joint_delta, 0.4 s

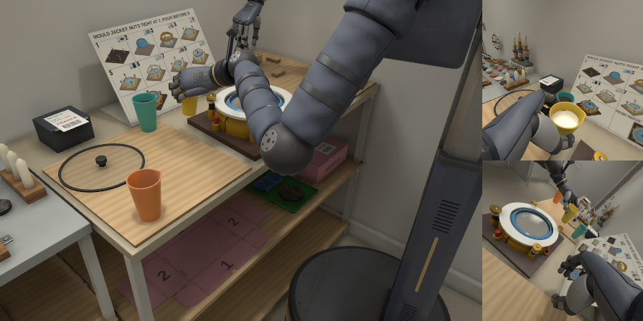R joints 60 42 -59 63 101 -75 -72, 601 -268 973, 0 0 -100, 14 99 0, 40, tips 14 19 124, 24 74 125, 6 75 125, -10 40 66, -21 39 60. L joints 19 29 -45 109 -15 -60 111, 582 110 960, 53 -49 -69, -76 -63 -14, 48, tips 15 -18 124, 21 -81 126, 4 -80 125, -13 -76 121, -28 -79 109. Torso joints 803. Base. Camera -28 913 1396, 41 -72 -56, -87 -49 -1

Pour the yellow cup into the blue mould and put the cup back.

R500501500502500500501501t500500500i500500500m500500500r500500500l500500500 L561566449544647567380485t501488498i500506500m500505499r500502500l500500500 B500500500
